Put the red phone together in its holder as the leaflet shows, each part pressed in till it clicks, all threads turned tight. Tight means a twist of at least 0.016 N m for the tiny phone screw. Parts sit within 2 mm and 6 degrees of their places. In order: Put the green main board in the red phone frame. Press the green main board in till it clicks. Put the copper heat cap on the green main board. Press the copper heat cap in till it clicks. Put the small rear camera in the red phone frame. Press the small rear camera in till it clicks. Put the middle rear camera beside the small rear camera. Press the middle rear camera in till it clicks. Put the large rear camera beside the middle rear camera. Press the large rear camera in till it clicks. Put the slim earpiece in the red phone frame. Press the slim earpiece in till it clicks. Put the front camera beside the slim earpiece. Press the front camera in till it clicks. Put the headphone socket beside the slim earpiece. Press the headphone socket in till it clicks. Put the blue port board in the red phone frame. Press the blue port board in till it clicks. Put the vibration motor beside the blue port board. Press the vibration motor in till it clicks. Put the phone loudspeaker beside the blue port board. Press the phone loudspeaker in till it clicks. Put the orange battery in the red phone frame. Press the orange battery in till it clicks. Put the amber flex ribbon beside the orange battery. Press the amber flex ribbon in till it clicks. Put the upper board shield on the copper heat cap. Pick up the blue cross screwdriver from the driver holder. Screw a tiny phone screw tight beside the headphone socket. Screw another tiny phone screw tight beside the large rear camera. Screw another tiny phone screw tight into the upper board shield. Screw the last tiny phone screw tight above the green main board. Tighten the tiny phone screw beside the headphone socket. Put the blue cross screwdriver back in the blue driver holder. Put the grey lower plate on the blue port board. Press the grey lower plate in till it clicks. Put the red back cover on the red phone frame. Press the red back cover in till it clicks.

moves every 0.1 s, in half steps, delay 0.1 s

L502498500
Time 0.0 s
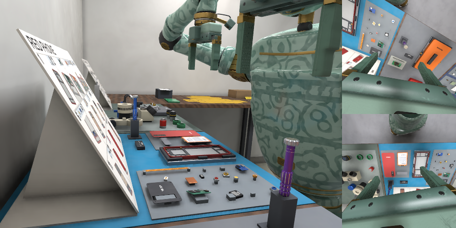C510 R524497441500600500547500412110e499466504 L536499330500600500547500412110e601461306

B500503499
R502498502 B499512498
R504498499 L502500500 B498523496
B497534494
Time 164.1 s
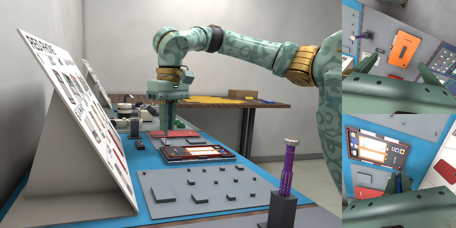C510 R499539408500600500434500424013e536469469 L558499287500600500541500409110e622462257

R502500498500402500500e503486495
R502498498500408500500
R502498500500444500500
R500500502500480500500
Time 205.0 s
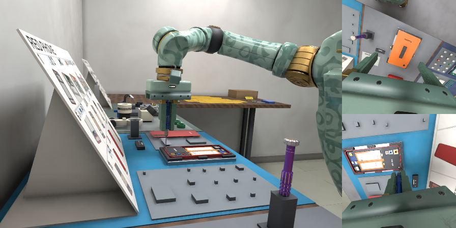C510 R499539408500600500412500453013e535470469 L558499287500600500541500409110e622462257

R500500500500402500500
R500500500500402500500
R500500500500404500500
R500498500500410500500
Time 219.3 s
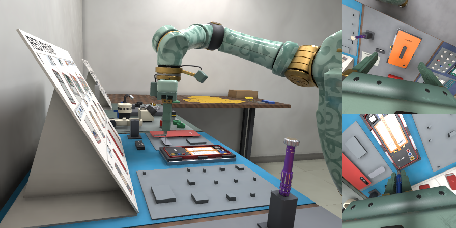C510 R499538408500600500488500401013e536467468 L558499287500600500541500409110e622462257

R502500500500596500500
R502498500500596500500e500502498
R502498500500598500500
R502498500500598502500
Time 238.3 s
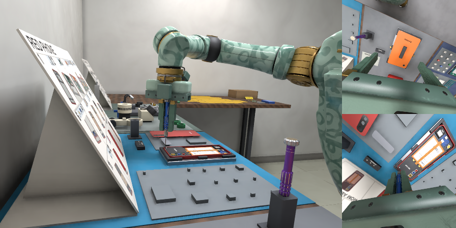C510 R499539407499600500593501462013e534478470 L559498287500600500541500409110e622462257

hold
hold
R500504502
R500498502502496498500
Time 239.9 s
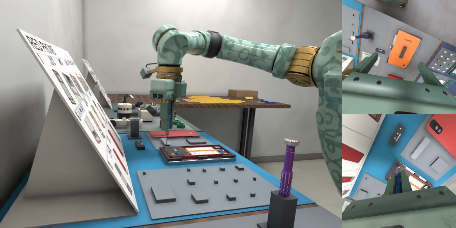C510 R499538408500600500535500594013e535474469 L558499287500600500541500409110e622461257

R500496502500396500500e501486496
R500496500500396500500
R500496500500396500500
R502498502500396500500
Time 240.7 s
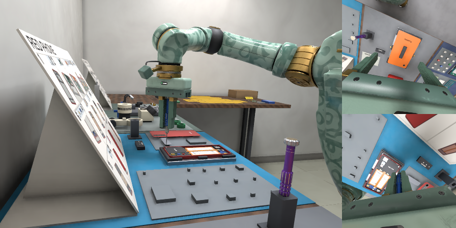C510 R499537408500600500407500536013e535470469 L558499287500600500541500409110e622461257

R502496500500396500500
R500496500500396500500
R500500502500396500500
R500498500500396500500
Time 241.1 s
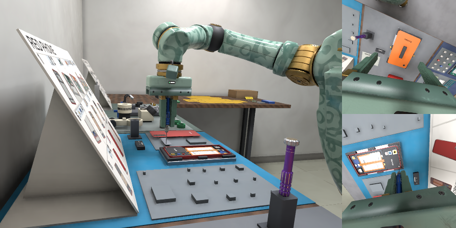C510 R499536408500600500408500460013e536468469 L559498287500600500541500409110e622461257

R502496500500394500500
R502494500500398500500e503486495
R500496500500414500500
R500498500500432500500
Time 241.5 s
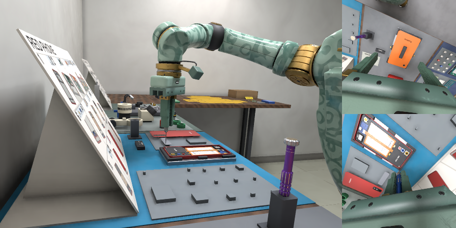C510 R499536408500600500463500407013e536467468 L559499287500600500541500409110e622461257

R500498500500462500500
R502498500500488500500
R502498500500498500500
hold
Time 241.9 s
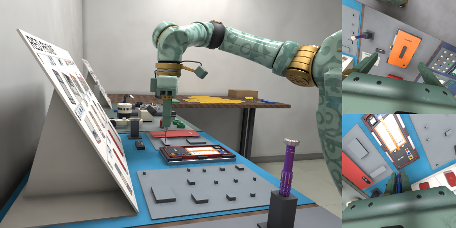C510 R499536408500600500494500400013e536466468 L559498287500600500541500409110e622461257

R500500502
R500508502
R502516502500506500500
R502514502500536500500
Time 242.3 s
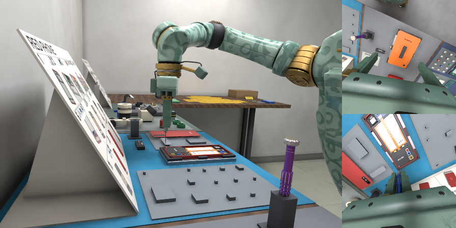C510 R499536408500600500494500400013e536466468 L559499287500600500541500409110e622461257

R500506502500568500500
R500502500500584500500
R502500500500588500500
R502498500500588502500
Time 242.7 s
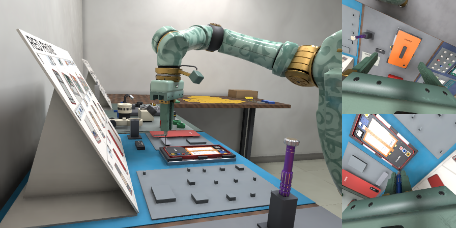C510 R499539408500600500453500412013e536469468 L559499287500600500541500409110e622461257

R502498500500588502500
R502500500500588500500e498502500
R502500500500574500500
R502500502500510500500
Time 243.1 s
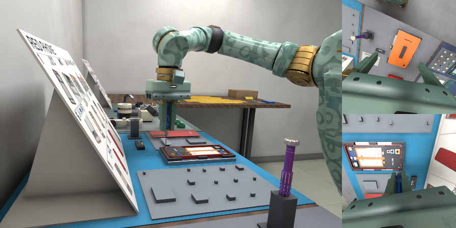C510 R499539408500600500409500459013e535470468 L559499287500600500541500409110e622461257

R502500502500442500500
R500500502500408500500
R500500502500402500500
R500500500500402500500
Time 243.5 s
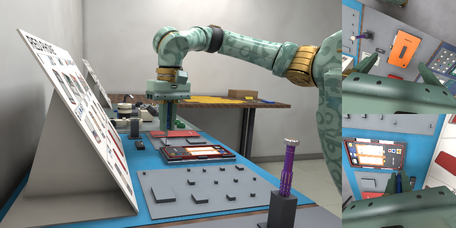C510 R499539408500600500422500438013e535469469 L559498287500600500541500409110e622461257

R500500498500402500500e501490494
R500500498500402500500
R500500500500410500500
R500500500500442500500
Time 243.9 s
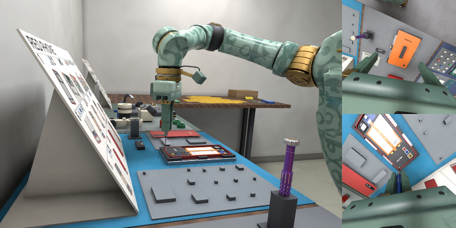C510 R499539408500600500484500401013e536468468 L559499287500600500541500409110e622461257

hold
hold
hold
R502494500498500500500
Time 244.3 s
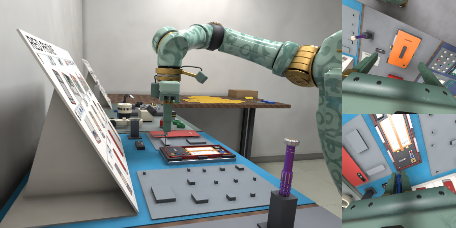C510 R499539408500600500509500400013e536467467 L559499287500600500541500409110e622461257

R502488500
R500484500
R500484500
R502490500
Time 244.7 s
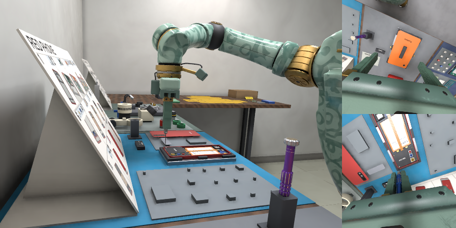C510 R499536408500600500509500400013e536467468 L559498287500600500541500409110e622461257

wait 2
R500498502
hold
R500506500
R500514498500508500500
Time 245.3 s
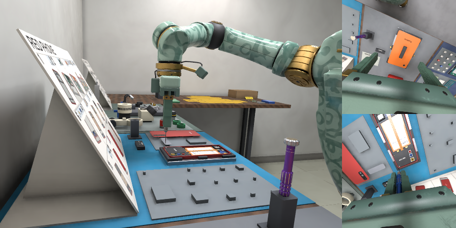C510 R499536408500600500509500400013e536466468 L558499287500600500541500409110e622461257

R500514500500542500500
R500508502500578500500
R502502502500594500500e500502500
R502500500500596500500
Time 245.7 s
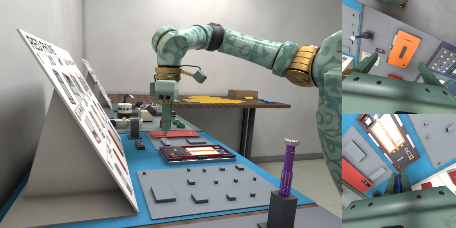C510 R499538408500600500479500402013e536468468 L558499287500600500541500409110e622461257

R502500498500596500500
R502498500500598500500
R502500502500598500500
R504500499500584500500
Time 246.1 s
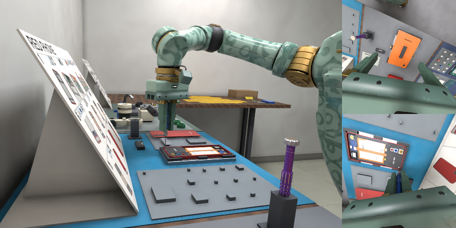C510 R499539408500600500419500441013e535469468 L558498287500600500541500409110e622462257

R504500501500516500500
R502500502500444500500
R500500502500410500500
R498500500500402500500e501490494
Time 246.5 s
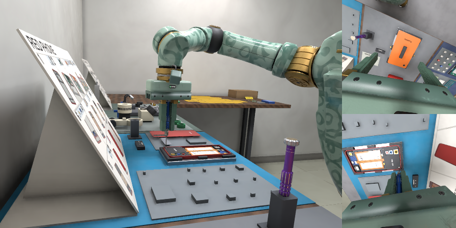C510 R500539408500600500412500453013e535470469 L559499287500600500541500409110e622462257

R498500500500402500500
R500500498500402500500
R502500500500404500500
R502500500500410500500
